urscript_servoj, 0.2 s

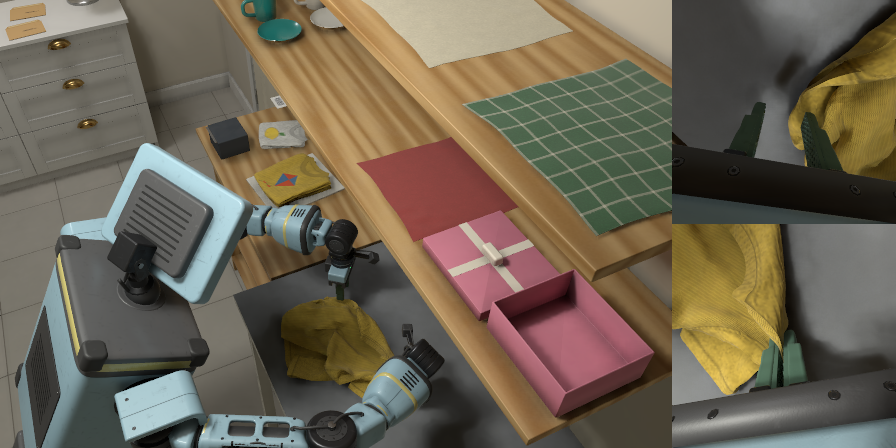R joints -61 147 77 63 -61 66 112, 644 -201 33, 1 43 -90, 100 -1 1, 3. L joints 108 15 -77 62 76 -93 5, 628 106 36, -1 -1 -100, -65 -76 1, 40. Torso joints 365. Base. Camera 157 -948 1449, 28 65 -71, 91 -42 -2
servoj([-1.0658, 2.5586, 1.3503, 1.1028, -1.0665, 1.1535, 1.9632]) # right
rq_move(249) # right
servoj([1.8859, 0.2594, -1.3419, 1.0902, 1.3249, -1.6236, 0.0902]) # left
rq_move(163) # left
set_torso([0.365])
set_base([0.000, 0.000, 0.0000])

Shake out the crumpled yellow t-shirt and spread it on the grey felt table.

servoj([-1.0658, 2.5587, 1.3503, 1.1026, -1.0665, 1.1539, 1.9623]) # right
rq_move(254) # right
servoj([1.8791, 0.2587, -1.3434, 1.0950, 1.3211, -1.6191, 0.0948]) # left
